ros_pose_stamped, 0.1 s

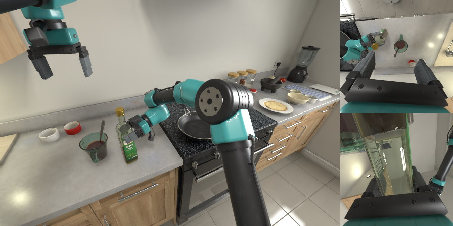R 558 94 179, -41 87 -26, -90 -43 1, 62. L 495 191 480, 0 0 -100, 0 100 0, 94. Camera 58 -16 601, 82 -15 -55, -18 -98 0
right_pose: {position: {x: 0.5584, y: 0.0936, z: 0.1790}, orientation: {x: -0.668, y: 0.427, z: 0.517, w: 0.323}}
right_gripper: {position: 0.0615}
left_pose: {position: {x: 0.4948, y: 0.1911, z: 0.4802}, orientation: {x: 0.000, y: -1.000, z: 0.000, w: 0.000}}
left_gripper: {position: 0.0940}

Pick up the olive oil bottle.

right_pose: {position: {x: 0.5584, y: 0.0936, z: 0.1960}, orientation: {x: -0.668, y: 0.426, z: 0.517, w: 0.325}}
right_gripper: {position: 0.0517}
